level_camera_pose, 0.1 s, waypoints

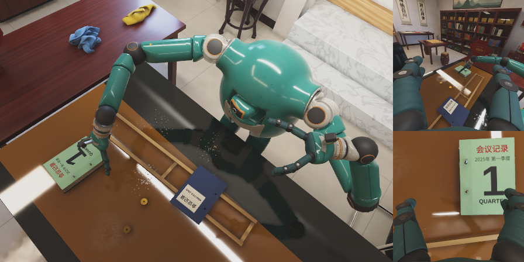R -326 1043 458, -31 89 -33, -72 1 69, 126, tips 0 -88 138, 12 88 138, -12 87 138. L 269 623 332, -100 7 4, 4 -6 100, 126, tips 0 75 145, 12 -74 147, -12 -74 147. Base. Camera 1904, 8 86 51, 100 -9 0
R418761364469589467428501569126t500500500i500500500m500500500 L567656333400507504504494600126t500500500i500500500m500500500 B500500500

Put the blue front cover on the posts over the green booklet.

R442759360470590468429501570126t500501500i500499500 L567656333400507505504494600126 B500499500
